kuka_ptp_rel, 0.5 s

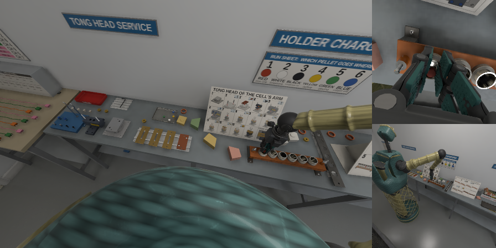R joints 126 48 19 124 -93 -44 65, 558 -335 938, -1 -2 -100, -4 -100 2, 15. Torso joints 797. Base. Camera 121 17 1635, 57 14 -81, 23 -97 0

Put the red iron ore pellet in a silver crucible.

PTP_REL {A1 -0.10, A2 -0.05, A3 0.09, A4 -0.09, A5 0.20, A6 0.05, A7 -0.10}
GRIP(28.3)
